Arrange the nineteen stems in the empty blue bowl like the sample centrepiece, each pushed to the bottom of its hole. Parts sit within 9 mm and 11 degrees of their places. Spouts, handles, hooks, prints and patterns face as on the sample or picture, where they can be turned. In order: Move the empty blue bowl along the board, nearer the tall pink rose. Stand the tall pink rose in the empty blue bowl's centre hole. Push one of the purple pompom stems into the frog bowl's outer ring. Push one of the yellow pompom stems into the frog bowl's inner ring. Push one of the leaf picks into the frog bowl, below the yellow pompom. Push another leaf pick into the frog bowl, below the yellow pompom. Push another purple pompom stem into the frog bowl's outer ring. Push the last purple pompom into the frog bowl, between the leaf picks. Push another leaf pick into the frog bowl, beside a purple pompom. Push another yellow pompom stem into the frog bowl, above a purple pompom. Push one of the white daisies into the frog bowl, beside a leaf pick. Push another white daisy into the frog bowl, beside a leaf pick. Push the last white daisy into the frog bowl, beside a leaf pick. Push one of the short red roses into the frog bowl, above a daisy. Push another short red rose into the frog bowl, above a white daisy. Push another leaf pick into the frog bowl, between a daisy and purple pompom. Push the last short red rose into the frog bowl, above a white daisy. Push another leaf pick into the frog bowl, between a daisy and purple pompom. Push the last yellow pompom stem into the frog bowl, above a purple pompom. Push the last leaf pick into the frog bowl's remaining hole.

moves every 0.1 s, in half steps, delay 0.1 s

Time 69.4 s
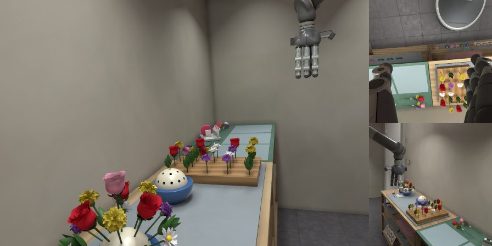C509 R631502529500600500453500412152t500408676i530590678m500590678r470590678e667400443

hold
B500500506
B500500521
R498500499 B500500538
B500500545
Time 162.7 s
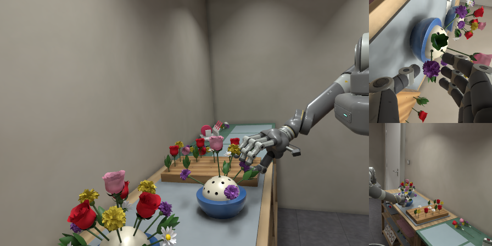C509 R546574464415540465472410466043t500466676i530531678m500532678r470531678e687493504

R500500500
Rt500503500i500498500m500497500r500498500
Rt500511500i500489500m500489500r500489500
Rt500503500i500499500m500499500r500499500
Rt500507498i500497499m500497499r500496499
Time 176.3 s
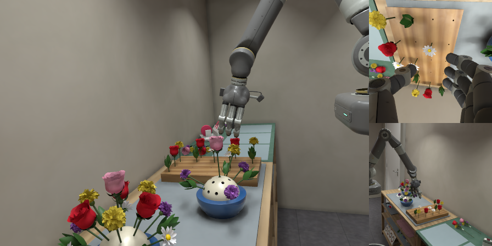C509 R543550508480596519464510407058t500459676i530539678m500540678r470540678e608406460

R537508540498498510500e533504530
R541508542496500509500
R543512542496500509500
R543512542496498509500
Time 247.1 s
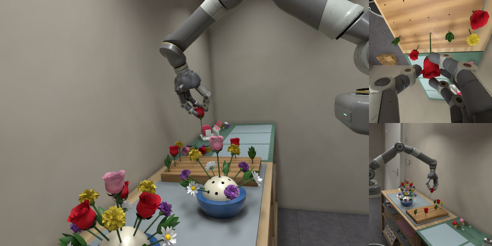C509 R512528522532592524416515552036t500470675i530504678m500530678r470507677e564428451

R505506378476498496500
R507518379477498497500
R506526381480500496500
R505532382484500497500
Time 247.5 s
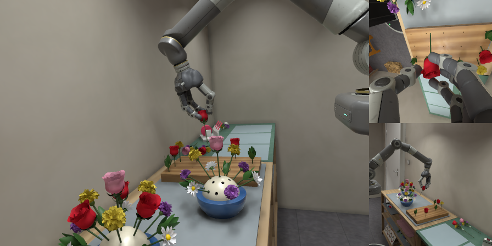C509 R513531495533594510416525547036t500470675i530504677m500530678r470507677e567423444

R506538385487500499500
R508540392
R506542405
R503540432498500499500t500508498r500496499
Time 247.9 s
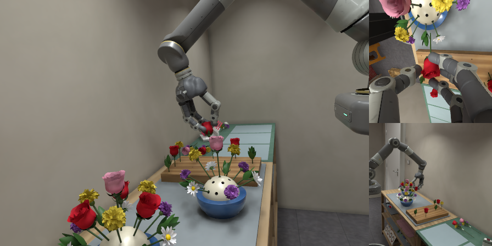C509 R514540471534594505416528546036t500470675i530504677m500529678r470507677e567421437

R502532460t500507499i500497499m500494499r500497500
R503518484t500508498i500496498m500493498r500496499
Rt500506498i500497499m500494498r500497499
hold
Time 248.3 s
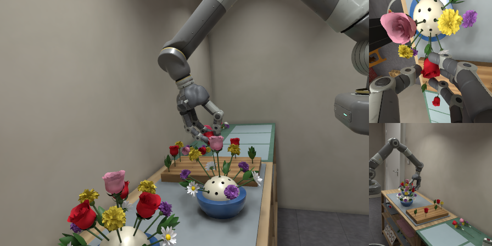C509 R515545466534594504416528546036t500470676i530504677m500529678r470507678e566422436

hold
R500506500t500507498r500498499
R502514496
R502516494
R502514496
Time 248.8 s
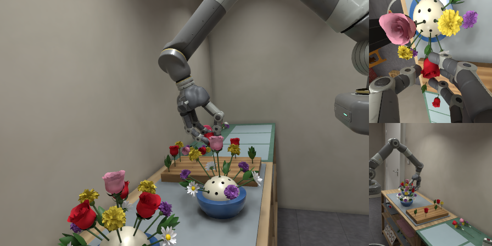C509 R515547465534594504416529546036t500470675i530504677m500529678r470507677e565422436

R502512496
R502510494
R501510494
R501510494
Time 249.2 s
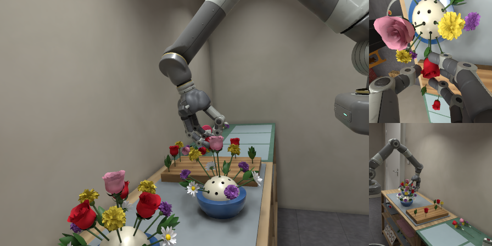C509 R515549464534594504416529546036t500470675i530504677m500529678r470507677e565423435

R501510494
R501512492m500494499
R502516490t500509498i500497499r500497499
R503518488t500510497i500496498m500493498
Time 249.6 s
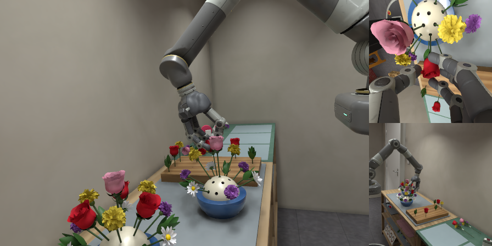C509 R515551463534594504416528546036t500470675i530504677m500529678r470507677e564424435

R503520488r500496499
R503520488t500510497i500495498m500492498
R503518488
R502516490
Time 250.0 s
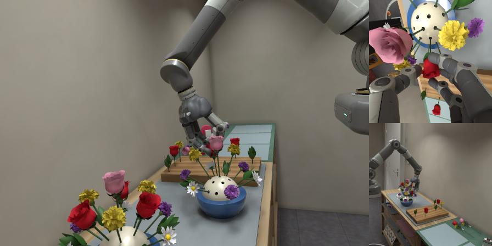C509 R515555461534594504416528546034t500471675i530504677m500529678r470507678e562425435

R501512492
hold
hold
hold
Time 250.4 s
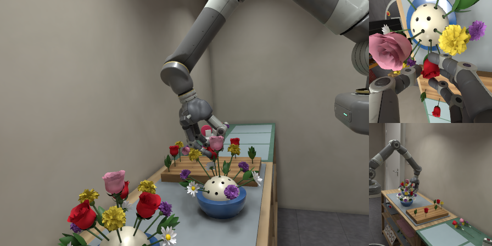C509 R515556460534594505416528546034t500471675i530503677m500528678r470506678e562425434

R502504496t500505499i500498499m500496499r500498499
R501502498t500499500i500499500m500501500r500501500
Rt500498500i500502500m500502500r500502500
Rt500497500i500503500m500503500r500503500
Rt500497500i500505500m500504500r500504500
Rt500492500i500514501m500508500r500511500
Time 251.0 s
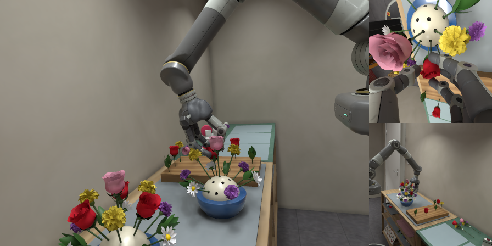C509 R515556460534594504416528546040t500468675i530505677m500532678r470508677e562425434

Rt500487501i500526501m500514500r500532501
Rt500491500i500533500m500510500r500533500
Rt500496500i500521500m500505500r500523500
Rt500502500m500498500r500506500
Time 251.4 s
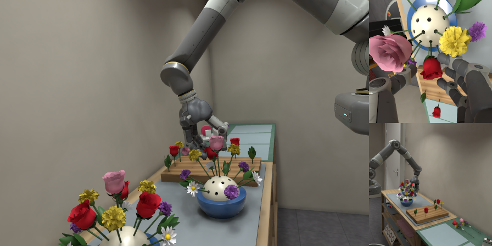C509 R516556460534594504416528546061t500458676i530527678m500543678r470533678e562425434

Rt500503500m500495500r500498501
Rm500494500
hold
R499496502
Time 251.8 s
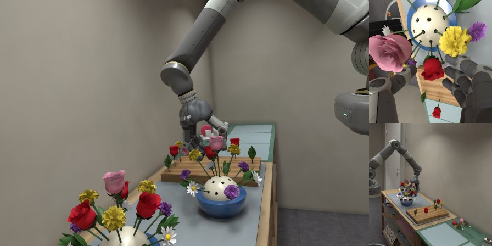C509 R516556460534594504416528546056t500460676i530537678m500539678r470538678e562425434

R497478507
R495460517502500501500t500497500i500503500m500503500r500503500
R508458547506500501500
R528468577511502500500
